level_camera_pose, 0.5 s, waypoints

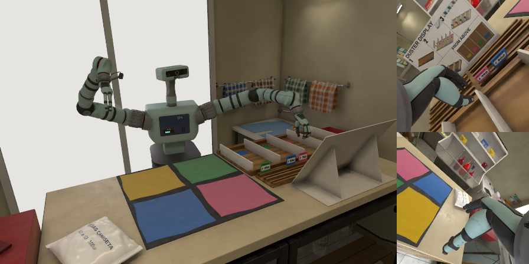R -408 241 1171, 0 100 0, 24 0 -97, 81, tips 13 -10 103, 18 89 104, 3 90 105. L 510 468 1306, 0 100 0, -43 0 90, 23, tips 13 -22 105, 17 -57 105, 3 -57 105. Base. Camera 589, -2 31 95, 100 5 0
R398560543500600500524500403081t500500500i500500500m500500500 L628617576500600500457500590023t500500500i500500500m500500500 B500500500

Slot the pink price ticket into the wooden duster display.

L624620563500600500457500590024t500501500
